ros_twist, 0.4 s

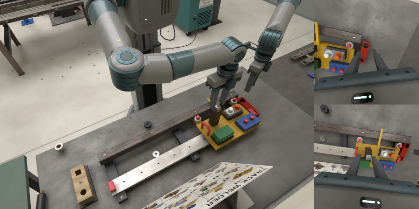R 573 17 205, 0 0 -100, 5 100 0, 42. L 535 279 135, -1 0 -100, -31 95 0, 45. Base. Camera 926 -448 835, -58 30 -76, 51 86 -5

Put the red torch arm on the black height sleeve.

right_twist: {linear: {x: -0.058, y: -0.188, z: 0.040}, angular: {x: 0.00, y: 0.00, z: 0.00}}
right_gripper: {position: 0.042}
left_twist: {linear: {x: 0.072, y: -0.013, z: -0.112}, angular: {x: 0.00, y: 0.00, z: -0.69}}
left_gripper: {position: 0.045}
cmd_vel: {linear: {x: 0.000, y: 0.000}, angular: {z: 0.000}}
